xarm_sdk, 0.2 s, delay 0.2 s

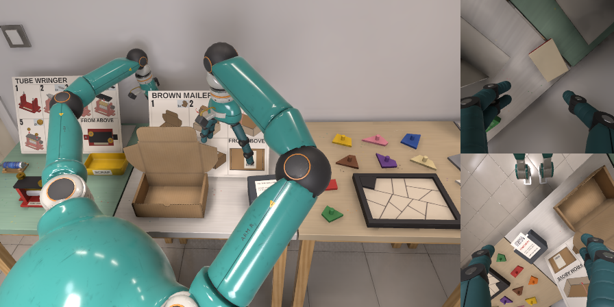R 440 3 300, 0 0 -100, 0 100 0, 126, tips 0 -75 146, 12 74 147, -12 74 147. L 598 539 117, 17 2 -99, 20 98 5, 78, tips 0 48 146, 12 -47 147, -12 -47 147. Base. Camera -32 -470 840, 54 54 -64, 67 -74 -5
right.set_servo_cartesian([439.6, 3.2, 299.8, 179.9, 0.0, 179.9])
right.set_gripper_position(850)
right.move_thumb(0.0, -74.9, 145.6)
right.move_index(11.5, 73.6, 146.7)
right.move_middle(-11.5, 73.6, 146.7)
left.set_servo_cartesian([598.4, 539.0, 117.1, 177.0, 9.4, 167.7])
left.set_gripper_position(529)
left.move_thumb(0.0, 48.1, 145.7)
left.move_index(11.5, -47.4, 146.7)
left.move_middle(-11.5, -47.4, 146.7)
base.move(0.0, 0.0, 0.0)

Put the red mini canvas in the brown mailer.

right.set_servo_cartesian([439.5, 3.2, 299.9, 179.9, 0.0, 179.9])
left.set_servo_cartesian([594.2, 559.4, 74.8, 178.7, 10.1, 193.0])
left.set_gripper_position(532)
left.move_thumb(0.0, 48.7, 145.7)
left.move_index(11.5, -47.8, 146.7)
left.move_middle(-11.5, -47.8, 146.7)
